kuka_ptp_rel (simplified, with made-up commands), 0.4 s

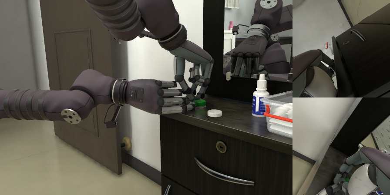R joints 59 46 66 101 -103 55 74, 692 -408 640, 4 2 -100, 89 -46 3, 0, tips 8 48 133, 21 43 136, 7 54 141, -9 35 60, -23 34 53. L joints 2 109 77 73 -139 8 -57, 677 -413 632, 81 -58 -12, 58 81 0, 0, tips 15 -33 137, 16 -58 138, 7 -38 66, -9 -36 57, -23 -36 52. Torso joints 181. Camera 92 -680 789, 81 54 -21, 55 -84 -4

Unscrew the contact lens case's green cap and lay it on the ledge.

R: PTP_REL {A1 -0.08, A2 -0.02, A3 0.03, A4 -0.17, A5 0.18, A6 0.05, A7 -0.17}
R: GRIP(0.2)
R: SET_index({index_x 0.1, index_y -7.5, index_z -0.3})
R: SET_middle({middle_x -0.3, middle_y -7.2, middle_z 0.0})
L: PTP_REL {A1 -0.04, A2 -0.04, A3 -0.06, A4 -0.05, A5 0.06, A6 -0.05, A7 0.02}
L: SET_thumb({thumb_x 0.2, thumb_y -1.7, thumb_z -0.2})
L: SET_index({index_x 0.4, index_y 1.7, index_z -0.5})
